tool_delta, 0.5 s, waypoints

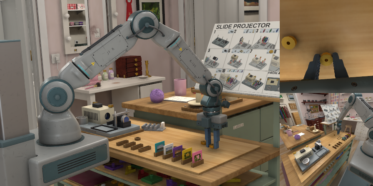R 254 474 1526, 1 100 0, 70 -1 -71, 25. Base. Camera 505, -1 17 99, 100 5 0

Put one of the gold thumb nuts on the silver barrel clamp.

R502404449501501421490 B500500500
